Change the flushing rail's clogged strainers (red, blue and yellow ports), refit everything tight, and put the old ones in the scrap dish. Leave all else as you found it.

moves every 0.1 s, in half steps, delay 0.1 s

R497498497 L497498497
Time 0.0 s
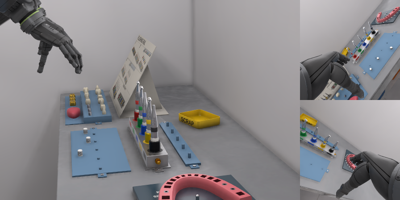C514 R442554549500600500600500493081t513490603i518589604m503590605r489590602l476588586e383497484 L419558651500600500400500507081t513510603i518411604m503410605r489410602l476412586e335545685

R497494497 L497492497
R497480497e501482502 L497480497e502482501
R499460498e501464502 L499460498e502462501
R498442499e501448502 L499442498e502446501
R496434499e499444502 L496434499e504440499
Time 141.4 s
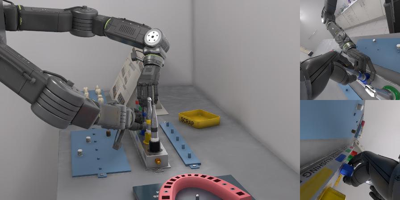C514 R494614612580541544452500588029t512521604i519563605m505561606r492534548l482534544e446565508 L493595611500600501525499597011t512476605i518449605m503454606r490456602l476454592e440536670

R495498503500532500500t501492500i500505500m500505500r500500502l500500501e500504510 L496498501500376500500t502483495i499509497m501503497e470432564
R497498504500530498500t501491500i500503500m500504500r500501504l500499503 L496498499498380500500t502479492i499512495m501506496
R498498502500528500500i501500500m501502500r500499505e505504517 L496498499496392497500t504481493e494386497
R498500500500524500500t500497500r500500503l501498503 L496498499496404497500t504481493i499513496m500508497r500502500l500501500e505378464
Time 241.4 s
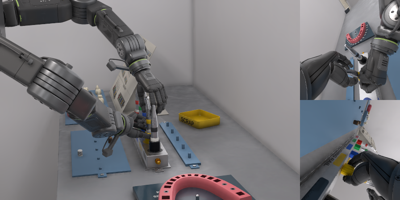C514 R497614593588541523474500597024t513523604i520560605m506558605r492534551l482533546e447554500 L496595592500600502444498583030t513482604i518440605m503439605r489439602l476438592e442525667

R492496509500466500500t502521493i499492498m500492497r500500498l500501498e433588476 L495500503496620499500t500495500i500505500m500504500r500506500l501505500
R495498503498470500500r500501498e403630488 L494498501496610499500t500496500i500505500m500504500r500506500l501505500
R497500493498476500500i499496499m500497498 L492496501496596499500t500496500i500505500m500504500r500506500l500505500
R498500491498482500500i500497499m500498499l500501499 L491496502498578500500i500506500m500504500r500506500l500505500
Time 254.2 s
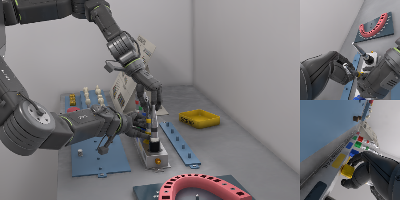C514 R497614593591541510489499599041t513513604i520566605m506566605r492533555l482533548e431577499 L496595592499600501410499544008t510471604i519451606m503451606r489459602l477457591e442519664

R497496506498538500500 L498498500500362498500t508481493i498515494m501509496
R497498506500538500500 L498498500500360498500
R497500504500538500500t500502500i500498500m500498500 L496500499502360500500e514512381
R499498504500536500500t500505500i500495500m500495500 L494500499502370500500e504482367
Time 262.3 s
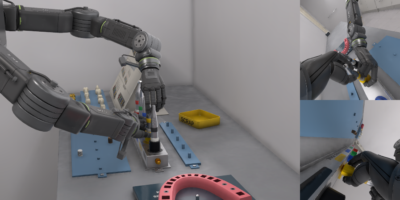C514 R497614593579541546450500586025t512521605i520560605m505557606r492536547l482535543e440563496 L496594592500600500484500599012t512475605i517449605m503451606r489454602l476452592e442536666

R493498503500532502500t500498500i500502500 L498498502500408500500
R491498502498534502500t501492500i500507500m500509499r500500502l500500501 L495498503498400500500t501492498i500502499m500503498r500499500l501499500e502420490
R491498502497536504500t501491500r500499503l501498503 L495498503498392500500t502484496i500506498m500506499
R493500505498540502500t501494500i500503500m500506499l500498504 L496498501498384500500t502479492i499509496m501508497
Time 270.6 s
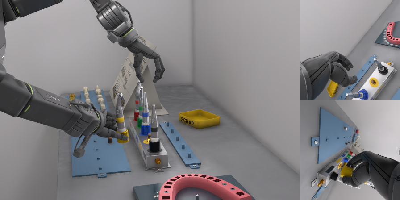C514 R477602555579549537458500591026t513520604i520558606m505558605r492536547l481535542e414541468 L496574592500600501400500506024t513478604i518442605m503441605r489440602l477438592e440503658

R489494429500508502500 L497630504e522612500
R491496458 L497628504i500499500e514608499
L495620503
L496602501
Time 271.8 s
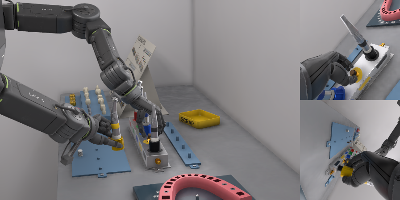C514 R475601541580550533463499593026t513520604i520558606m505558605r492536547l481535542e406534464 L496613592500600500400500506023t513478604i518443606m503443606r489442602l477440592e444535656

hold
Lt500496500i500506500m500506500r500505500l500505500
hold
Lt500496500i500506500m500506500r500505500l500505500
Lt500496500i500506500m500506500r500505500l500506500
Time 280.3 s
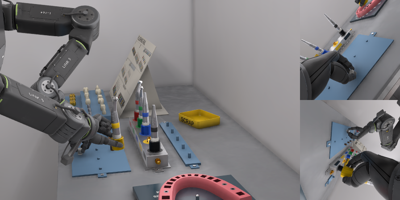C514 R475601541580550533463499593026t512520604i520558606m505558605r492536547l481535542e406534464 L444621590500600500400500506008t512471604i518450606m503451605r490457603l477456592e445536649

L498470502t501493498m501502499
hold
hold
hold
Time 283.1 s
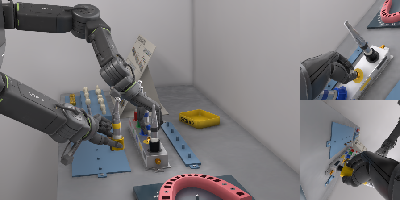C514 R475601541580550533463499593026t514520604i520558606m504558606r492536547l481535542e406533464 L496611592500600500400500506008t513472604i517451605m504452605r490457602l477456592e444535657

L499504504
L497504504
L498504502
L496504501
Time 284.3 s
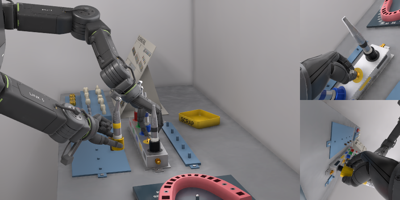C514 R475601541580550533463499593026t513520605i521558605m505558606r492536547l481535542e406533464 L496613592500600500400500506008t513472604i517451605m504452605r490457602l477456592e444536657

L498506502t500495499i500504499m500501500
Lt500498500i500501500
Lt500501500i500499500m500499500r500499500l500499500
Lt500501500i500498500m500498500r500498500l500498500
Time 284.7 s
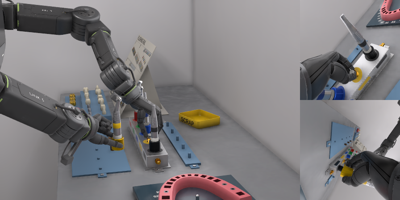C514 R475601541580550533463499593026t513520605i521558605m505558606r492536547l481535542e406533464 L496613592500600500400500506008t513473605i518451606m503452605r490457602l477456592e444537656

Lt500502500i500498500m500497500r500497500l500497500
Lt500502500i500497500m500497500r500497500l500497500
Lt500505500i500494500m500492501r500493500l500494500
Lm500490501r500489500l500490500
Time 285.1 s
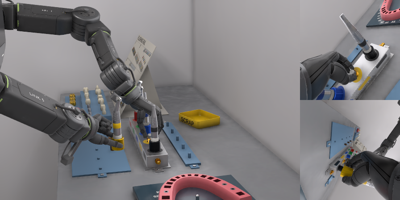C514 R475601541580550533463499593026t513520605i521558605m505558606r492536547l481535542e406533464 L496614592500600500400500506013t513475605i518448606m504450604r490454602l477453592e444537656

Lr500490500l500491500
Lm500498500l500492500
hold
hold
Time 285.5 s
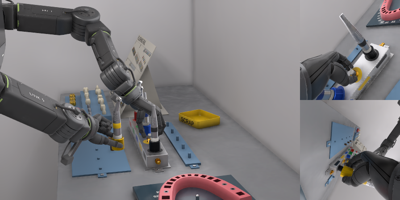C514 R475601541580550533463499593026t513520605i521558605m505558606r492536547l481535542e406533464 L496614592500600500400500506023t513478605i518443606m503442605r490443602l477442592e444537656

L498496502
L498480502
L498462502t500502500i500498500m500498500r499498500l500498500e504472503
L498442502
R497498506500502500500 L498426502
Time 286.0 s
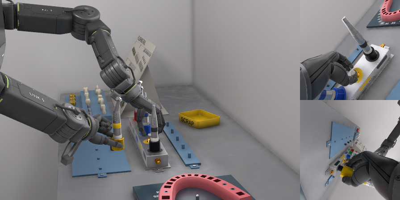C514 R475601541580550533463499593026t513520605i521558605m505558606r492536547l481535542e406533464 L496611592500600500400500506024t513479605i518443606m504442605r490442602l477440592e444535657

R499498526500508500500 L498410502r500499500
R499498549498516500500 L498398502e497436516
R499500563498516500500 L498408502t500506500i500494500m500495500r500494500l500494500
R496502556498514500500 L498430502t500511500i500489500m500489500r500489500l501490500
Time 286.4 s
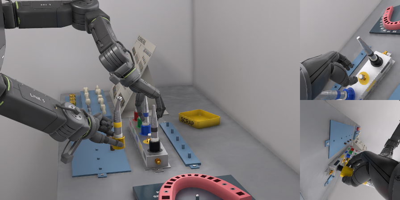C514 R476601544582550530466499594026t513520605i521558605m505558606r492536547l481535542e407535465 L496598592500600500400500506027t513480605i518441606m503441605r489441602l477439592e444527659

R491504547500510502500 L496452501t500511500i500489500r500489500l501492500
R491502539500510502500e461594513 L496464501m500493500
R493500529500512500500e450600517 L496466501l500497500
R495500526498512500500e451596522 L498468502
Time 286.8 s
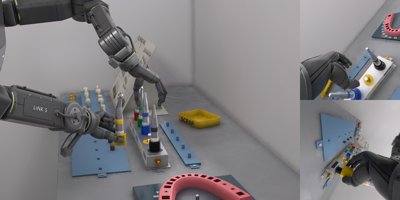C514 R476602552583551524473500596026t513520605i521558605m505558606r492536547l481535542e406546467 L496589592500600500400500506048t513491605i518430606m503430605r489430603l477430592e443521660

R498500524498512500500 L498468502
R500498531498512500500 L498468502
R499498536500512498500 L498466502
R500502567500520500500 L498444502
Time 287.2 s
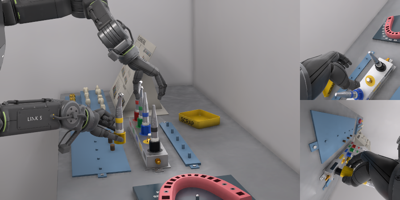C514 R476602556584552518479500598026t513520605i521558605m505558606r492536547l481535542e399561470 L496584592500600501400500506050t513492605i518429606m503429605r489429603l477427592e443518661

R499504604500532500500t501522493m500491496 L498422502e491458504
R502504635498542502500 L497416504e489452506
R504502647498546502500 L495426503
R503502649498546502500 L497452504500492500500
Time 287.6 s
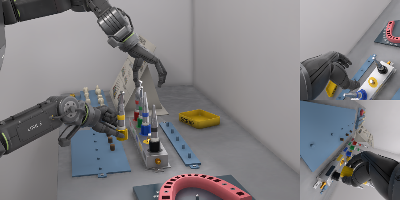C514 R477604569585552505493501600026t513520605i521558605m505558606r492536547l481535542e393587490 L496573592500600500400500506050t513492605i518429606m503429605r489429603l477427592e442512662

R508502644498544502500e488578719 L498474502500480500500
R524502614498536502500e526540657 L498492500500460500500e505482464
R543504577500526500500e563510587 L496498497500444500500e503462442
R563504534e585494524 L498500498500430500500e496442420
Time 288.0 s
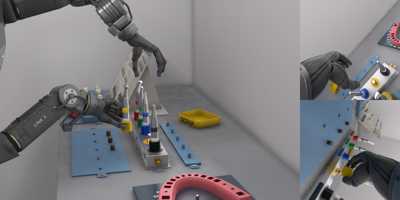C514 R479605591583553483518502598026t512520605i521558605m505558605r492536547l481535542e390603526 L496567593500600500400500497050t513492605i518429606m503429605r489429603l477427592e441508660

R573508503500506498500e583486493 L498498498500426500500e494444411
R569506488 L498496498500436498500e498472433
R562506485 L498496500502450498500
R540502491t503521493i497488497 L498508502502462500500
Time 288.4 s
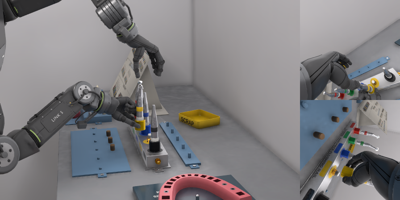C514 R490606594582553478525502597026t512520605i521558605m505558605r492536547l481535542e403602528 L496568592500600500409499459050t513492605i518429606m503429605r489429603l477427592e441500648

R521500496500500500500 L495520503500468500500
L493538503500466500500e505514460
L494548501500462500500e503512450
L494556499500456500500e501514437
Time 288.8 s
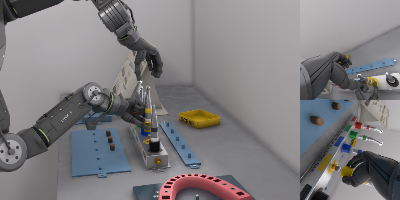C514 R495606593582553478525502597026t513520604i520558606m505558605r492536547l481535542e407601527 L496570593500600500419500441050t513492605i518429606m503429605r489429603l477427592e442502642

L496558499500454500500t500498500i500501500m500502500r500502500l500502500e502522433
L496558501500454500500t500492500i500507500m500508500r500508500l500507500e502526435
L498556502500456498500t500497500i500505500m500505500r500506500l500505500e499528439
L498546502500464498500t500494500i500502500m500501500r500505500l500504500e500528447
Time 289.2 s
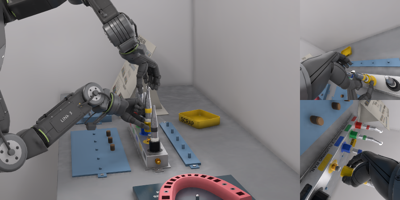C514 R495606593582553478525502597026t514520604i520558606m505558605r492536547l481535542e407601527 L496580592499600500437499423046t513490605i518431606m503432605r489431603l477430592e442505632

L498536502500472498500t500499500i500502500m500502500l500501500e499526459
L496520501t500496500i500506500m500505500r500504500l500504500
L498508502500492500500t500496500l500504500
Lt500496499i500502499m500501499
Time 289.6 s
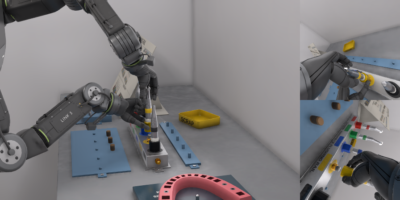C514 R495606593582553478525502597026t514520604i520558606m505558605r492536547l481535542e407601527 L496587592500600500451500413037t513486605i518436606m503436605r489436603l477435592e442509625

Lt500499500i500503500m500502500r500502500l500501500
Lt500496500i500506500m500505500r500506500l500504500
Lt500496500i500504500m500504500l500504500
Lt500495500i500506500m500505500r500506500l500504500
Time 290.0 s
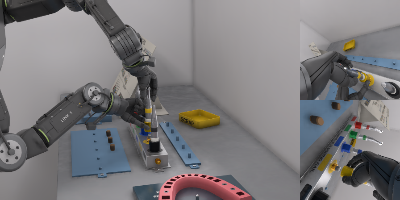C514 R495606593582553478525502597026t514520604i520558606m505558605r492536547l481535542e407601527 L496587592500600500452500412029t513482605i518441606m503440605r489440603l477438592e442509624

Rt500521494 Lt500495500i500506500m500505500r500506500l500505500
Lt500496500m500505500r500506500l500505500
Lt500496500i500506500m500505500r500506499l500505500
Lt500495500i500506500m500505500r500506499l500506500
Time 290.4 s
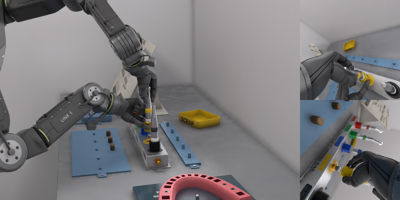C514 R495606593582553478525502597026t513520604i520558606m505558605r492536547l481535542e407601527 L496587592500600500452500412016t513476605i518448606m504446605r489448603l477444592e442509624

Li500506500m500505500r500506500l500506500
Lt500499500i500502500m500501500r500505500l500506500
Lt500494498i500504498m500501499l500505500
Lt501489496i499505497m500501498
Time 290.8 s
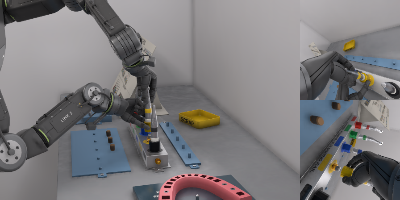C514 R495606593582553478525502597026t513520605i520558605m505558605r492536547l481535542e407601527 L496587592500600500452500412011t513475605i518452606m503450606r489455602l477451592e442509625

Lm500502499
Li499506498m500504498r500501500l500502500
Lt500495499i500505499m500504499
Li500506499
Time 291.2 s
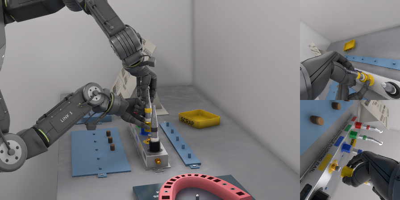C514 R495606593582553478525502597026t512520605i519558605m505558605r492536547l481535542e407601527 L496587592500600500452500412009t513472604i517452605m503449605r489457602l476455592e442509624

hold
Lt500493498i500504498
hold
R498502502 L496502501
R497508504 L495508503
R497516504 L497516504
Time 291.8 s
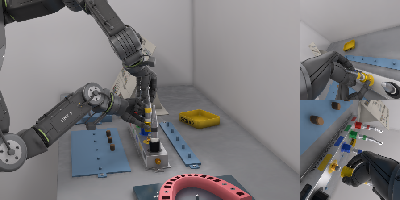C514 R495606593582553478525502597026t512520605i519558605m505558605r492536547l481535542e407601527 L496587592500600500452500412009t513473604i518453605m503450605r489458602l476456592e442509624

R497520504 L497520504
R498522502 L497522504i499504499
R498518502 L498518502t501493498
R498514502 L498516502e504518503
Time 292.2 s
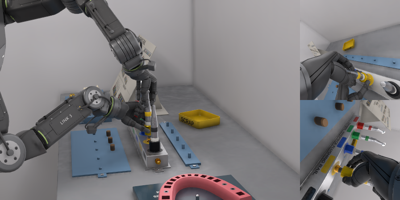C514 R495610593582553478525502597026t512520605i519558605m505558605r492536547l481535542e406601527 L496590593500600500452500412009t513473604i518453605m503450605r489458602l476456592e442511624

R498512502 L498512502t501492498e506520503
R498510502 L498510502m501504498
R498508502 L498508502
R498506502 L496506501
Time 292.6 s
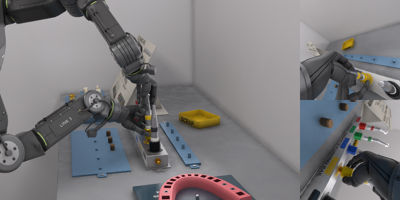C514 R495612593582553478525502597026t512520605i519558605m505558605r492536547l481535542e405601527 L496593593500600500452500412009t513473604i518453605m503450605r489458602l476456592e443514625

Rt502522493m500492498
hold
hold
R498502502 L498502502
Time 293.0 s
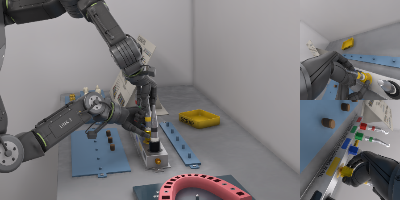C514 R495613593582553478525502597026t513520605i519558605m505558605r492536547l481535542e405601527 L496594593500600500452500412009t513473604i518453605m504449605r489458602l476456592e443514625

R498504502 L498504502t501488496i499507498m500506498
R498504502 L498506502t502483494i499510497m500507497
R498504502t501517496i499491498m500493498 L498504502500502500500t502482494
Rt500506499i500497499m500498499 L494500501500512500500t500484495m500503499e504504513
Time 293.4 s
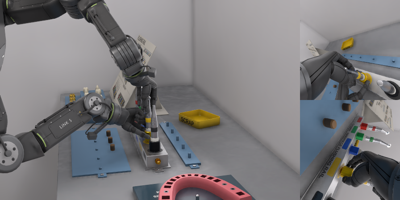C514 R495614593582553478525502597026t513520604i519558606m505558606r492536547l481535542e404601527 L497594592500600500452500412009t514472604i518451606m503451605r489458602l476456592e443515625

R496502501500498500500t500499500i500501500m500501500 L496500501500528500500t500483494i499513495m501504499e507506530
R498500500500492498500t500499500i500501500m500501500 L496500501500554500500t500481493i499514494m501505498e511508561
R498500500500482498500t501499500i500502500m500502500 L495500503500580500500t500481492m501506497e516520592
R500498500501470494500t501498500i500502500m500502500 L495500503500604502500e511530626
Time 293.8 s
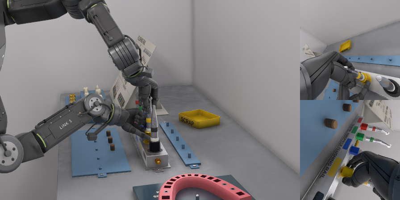C514 R495614593582553479524502597029t512518605i520560606m505559606r492536547l481535542e404601527 L497594592500600500441500419008t515471604i518451606m503451605r489458602l476456592e444515628

R500498498501460492500t501495500i500505500m500505500r500499501l500500501 L498500502500622500500i498514494
R501498496501454492500t500494500i500505500m500506500l501498502 L498500502498632500500e494518633
R501498494503452492500t500496500r500498505l500499503 L496500501498638500500
R501500494503452492500t500499500r500499504l501499505 L495500503498638500500
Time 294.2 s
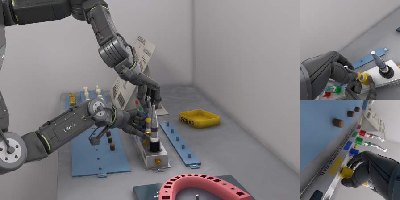C514 R495614593587550496505501600038t513514605i520564606m505564606r492536547l481535543e410597516 L497594592500600501405500468007t516471604i517451606m504451605r489458602l476456592e445518647

R503500494503452492500r500499506l501499505 L495500503500638500500t497481492m500505498e481520594
R503500494503454492500t500501500l500500503 L495500505498630500500
R503498492503456494500r500499504l500500501 L497500506498622500500e486524552
R503498494503458494500r500500502l500500501 L499498506498614500500t496482493
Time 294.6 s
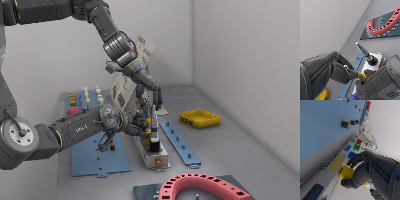C514 R496614594587545520478500597041t513512605i520566606m505566606r492534553l482533548e422585502 L496594592499600501409498542007t516471604i516451606m503451605r489458602l476456592e443520663

R503498494503462494500 L501498504498610498500
R505500493503466496500 L501498504496612497500e494602511
R506500491501472496500 L501498504496620499500
R506500489498478498500t500503500i500497500m500496500l500500501 L501498504496628501500t494481492
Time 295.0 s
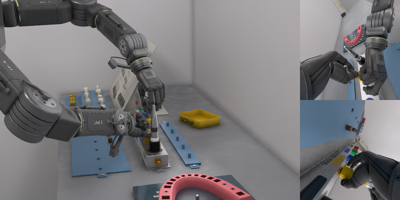C514 R496614594582542540457499590041t513512605i520566606m505566606r492534555l482533549e438566496 L496594592500600503452498588007t516471604i516451606m503451605r489458602l476456592e442528668

R503498492498486498500t500501500i500494500m500494500 L501498504496626501500
R501498496500492500500 L500498502494614501500
Rt500499500i500494500m500494500 L500498500496590501500e515506395
Rm500494500e511492508 L500498500498564500500t495486495i500512496m501504499
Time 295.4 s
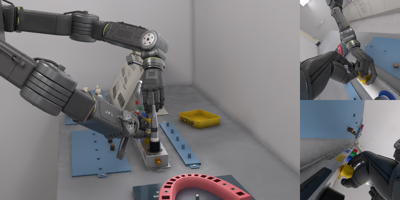C514 R497614593578540547448500586035t513514605i520561606m505561606r492534556l482533550e445555497 L496594593500600501518499598007t517471604i517451606m503451605r489458602l476456592e443540657

R500500502500502500500i500499500m500494500 L502498500500526500500t498495499i500504499m500501500
R498500502500508500500m500494499 L500498500500492498500t500501500i500499500m500499500r500499500l500499500e501490508
R495500503500516500500t500505499i500496499m500498498 L500500500500452498500t499501500i500499500r500498500l500498500e495490558
R495498507500522500500t500511498i500492498m500495497r500500498l501500498 L500500502500422498500t499502500i500499500m500498500r500497500l500497500
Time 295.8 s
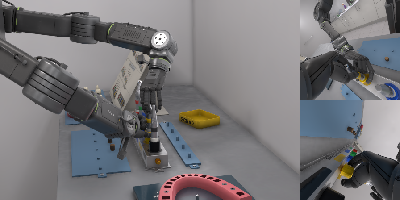C514 R497614593578541547449499586033t513513605i520560606m505556606r492534556l482533550e445555497 L496594593500600500540500592009t518472604i517449606m503451605r489457602l476456592e445540649

R495498507500528500500t501518496i499489497m500492496 L500500502500396500500t499502500i499498500m500497500r500497500l500497500e479470602
R495498503500532500500t501519495i499489497m500491496r500500497 L498498502498380500500t498505500i499494499m500494500r500493500l499493500
R496498497498534498500t502520495i499492498m500493498l501500498 L496496501498378500500t496510500i500490498m500491500r500488500l499487500
R497498495498534498500t502522494i499492498m500493498r500500498 L492494501496386497500t495509500i501492499l500490500e493398525
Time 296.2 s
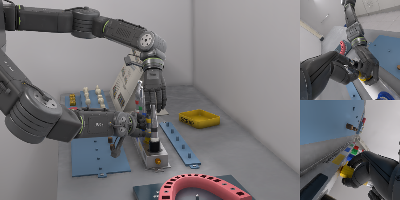C514 R497614594584541536460499592024t513517604i520554604m505553604r492534554l482533548e433572497 L497595593500600502491498600016t517475604i516446606m503447605r489453602l476452592e443535663

R497498495498532498500r500500498l500500498 L490496500496394499500t497504500i501496500r500490500l500492500e498404498
R497498495500532500500t502520494r500500498l500500498 L492498501496400499500i501500500l501495500e500438490
R496498497500530500500t502519495i499490497m499491497r500500498 L494498499496402499500t499499500e502478488
R496498499500532500500 L498498498498394500500
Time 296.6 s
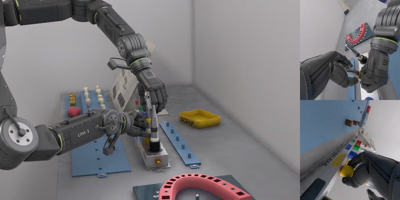C514 R497614593589541521477500597023t513519604i520556605m505554605r492534551l482533546e419588504 L496595593500600502435499576030t513482604i517439605m503440605r489441602l476440592e442520666

R496498499500534498500r500500498l500500498 L500494498498382498500i500501500
R496498499500538498500 L501496496499370496500e517512438
R496498499500540498500 L500496498501364496500e519508416
R494500499498542500500i498489497m500491496r500501499l500501499 L498496498501362496500t500495500i500504500m500505500r500505500l500504500e519504396
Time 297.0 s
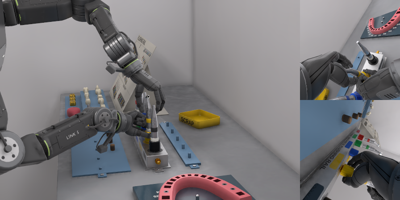C514 R497614593591541506494499600023t513520604i521556605m505553605r492534549l482533544e408597515 L496595593498600500403498523029t513482604i517440605m503440605r489440602l477438592e443521661

R494500501498540500500e434532604 L498496500502362498500i500504500
R494500499498540500500e447520590 L496496499502366498500t500495500i500505500m500505500r500505500l500504500e507490371
R494498499500536500500e462512574 L494498499502376500500t500496500i500505500m500505500r500505500l500506500e497470361
R494498499500530500500t502517495i498488496r499501499l500501499e475506556 L494496497502396500500t500496500i500505500m500505500r500505500l500506500e488460368
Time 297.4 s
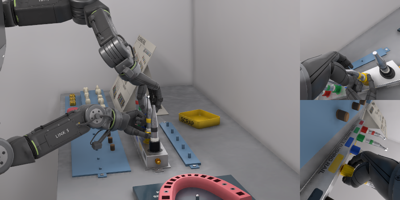C514 R497614593590541485516500599023t513520604i520556605m505554605r492535548l482534543e397603531 L497595593499600500414499450020t513477604i517444605m503445605r489444602l476442592e446522645

R494498499500522500500 L496494497502422498500t500496500i500505500m500505500r500505500l500507499e483470391
Rt501508498i499493498m500495498e497500518 Lt500501500i500505500m500505500r500505500l501507499
R494498499500504500500t500499500i500499500m500499500r501499501l500499501e510498492 L496496499500492500500i500505500m500505500r500505500l501506500
R494498499500492498500t500498500i501500500m500501500l500499501e528496458 L496498499500530500500i500500499m500505500r500505500l500505500e505500527
